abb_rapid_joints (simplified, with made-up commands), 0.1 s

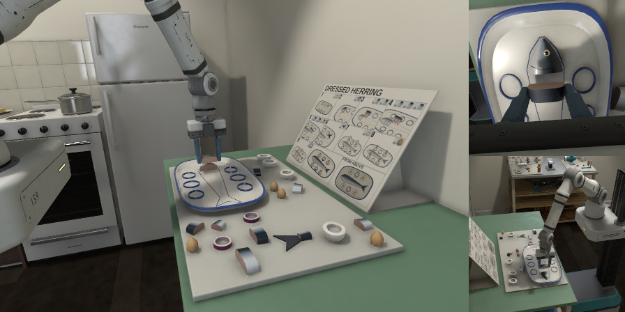R joints -36 50 98 0 31 -53, 514 331 67, 1 1 -100, 100 -2 1, 51. Torso joints 590. Camera 350 -506 327, 27 92 -29, 95 -29 -4
MoveAbsJ [-36.1,50.5,97.8,0.2,31.2,-52.7], v10, fine, tool0;
g_MoveTo 51.4;
Set_torso [589.8];

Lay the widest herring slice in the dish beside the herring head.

MoveAbsJ [-36.0,51.1,97.8,0.2,30.5,-52.6], v30, fine, tool0;
g_MoveTo 50.8;
